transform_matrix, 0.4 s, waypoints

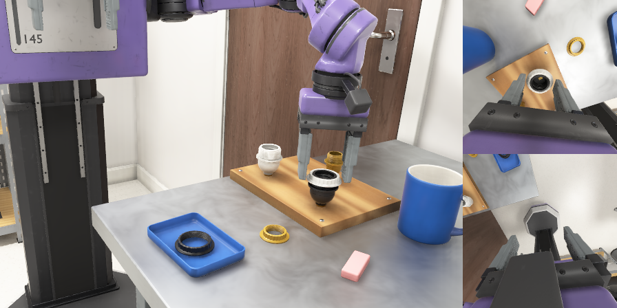R 358 -23 277, 0 0 -100, 0 -100 0, 94. L 588 285 76, 0 0 -100, -54 -84 0, 57. Camera 1071 -160 338, -81 47 -35, 48 87 4
right matrix: 1.000 0.000 -0.001 0.358 0.000 -1.000 0.000 -0.023 -0.001 0.000 -1.000 0.277; gripper: 0.094
left matrix: 0.840 -0.542 0.000 0.588 -0.542 -0.840 0.001 0.285 -0.001 -0.001 -1.000 0.076; gripper: 0.057

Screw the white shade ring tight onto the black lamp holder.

right matrix: 1.000 0.000 0.000 0.358 0.000 -1.000 0.000 -0.023 0.000 0.000 -1.000 0.277
left matrix: 0.863 0.506 0.000 0.588 0.506 -0.863 0.000 0.285 0.000 0.000 -1.000 0.077
